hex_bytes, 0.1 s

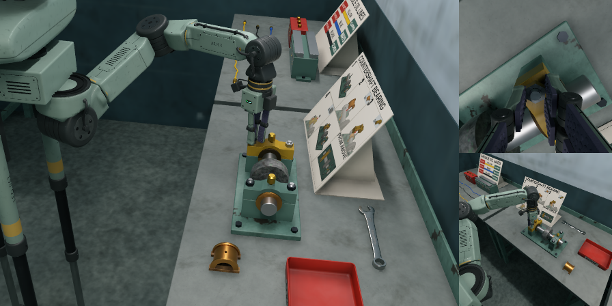R 112 666 1114, 0 100 0, 63 0 78, 18. Base. Camera 1651, 4 55 84, 100 -6 0

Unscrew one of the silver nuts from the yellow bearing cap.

80880D7FF7FE801530FFF800800800
